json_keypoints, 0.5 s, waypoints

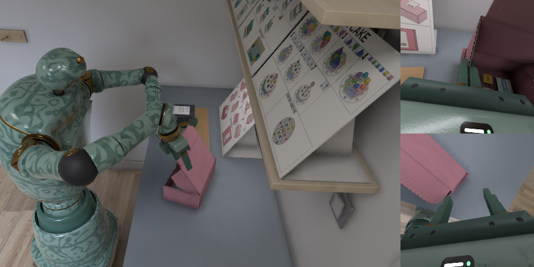R 568 -180 261, 32 2 -95, 58 -79 18, 66. L 607 58 116, 90 -28 -33, -29 -96 2, 2. Base. Camera 584 -935 993, 4 78 -62, 100 0 6
{"right": {"points": [530.3, -181.9, 374.3, 543.4, -145.7, 252.9, 593.2, -213.8, 268.2]}, "left": {"points": [498.8, 92.3, 155.5, 603.8, 47.9, 116.5, 610.2, 68.9, 116.1]}, "base": [0.0, 0.0, 0.000]}

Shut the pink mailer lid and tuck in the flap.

{"right": {"points": [592.8, -88.2, 373.6, 564.6, -78.0, 249.8, 645.3, -105.5, 258.8]}, "left": {"points": [499.5, 92.8, 154.9, 604.7, 49.2, 115.9, 610.5, 68.3, 115.4]}}
